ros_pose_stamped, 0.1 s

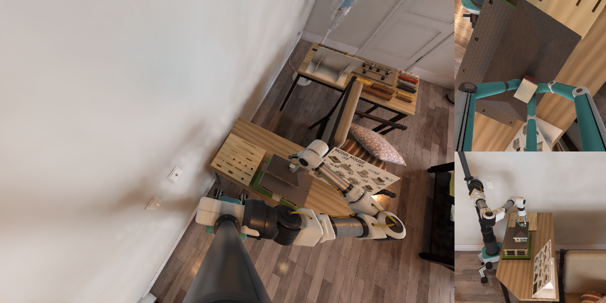R 386 -365 234, 0 2 -100, 94 -33 0, 13, tips 0 -23 198, 6 6 196, -5 6 196. Base. Camera 29 -1 1212, 35 8 -93, 20 -98 -1
pose: {position: {x: 0.3860, y: -0.3650, z: 0.2339}, orientation: {x: -0.815, y: -0.579, z: -0.007, w: 0.005}}
gripper: {position: 0.0134}
thumb: {thumb_x: 0.0000, thumb_y: -0.0226, thumb_z: 0.1979}
index: {index_x: 0.0063, index_y: 0.0059, index_z: 0.1958}
middle: {middle_x: -0.0052, middle_y: 0.0061, middle_z: 0.1958}
base: {forward: 0.0000, left: 0.0000, turn_left: 0.000}

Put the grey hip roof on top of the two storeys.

pose: {position: {x: 0.3855, y: -0.3645, z: 0.2287}, orientation: {x: -0.815, y: -0.580, z: -0.007, w: 0.005}}
gripper: {position: 0.0140}
thumb: {thumb_x: 0.0000, thumb_y: 0.0102, thumb_z: 0.1850}
index: {index_x: 0.0035, index_y: -0.0143, index_z: 0.1899}
middle: {middle_x: -0.0041, middle_y: -0.0157, middle_z: 0.1908}
